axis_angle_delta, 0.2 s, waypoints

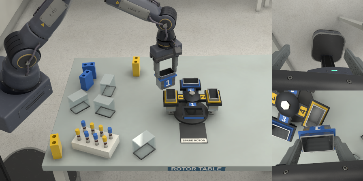R 296 -666 190, 0 1 -100, -81 59 1, 63. L 434 185 362, 0 0 -100, 0 -100 0, 110. Base. Camera -719 -1106 1015, 67 38 -64, 45 -89 -5

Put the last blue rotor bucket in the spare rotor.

right position: -1.8 -4.3 0.2; rotation: -0.02 -0.02 -1.00 9.1; gripper: 5.2
left position: 0.0 0.0 0.0
base: 0.0 0.0 0.0
